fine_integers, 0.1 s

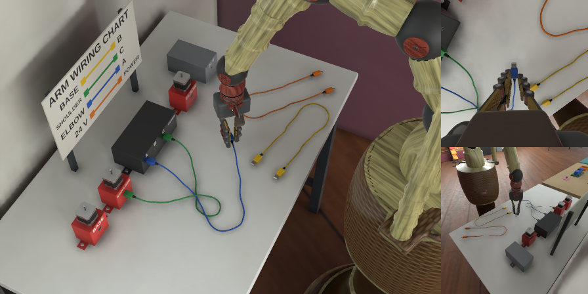R 542 180 886, 0 0 -100, -42 -91 0, 15. Base. Camera -297 932 2338, 46 -39 -80, -66 -75 -1
54179,18043,88621,-30633,6784,-58,1549,0,0,0

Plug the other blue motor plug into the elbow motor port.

58125,16102,90719,-31259,2728,-53,0,6,6,1
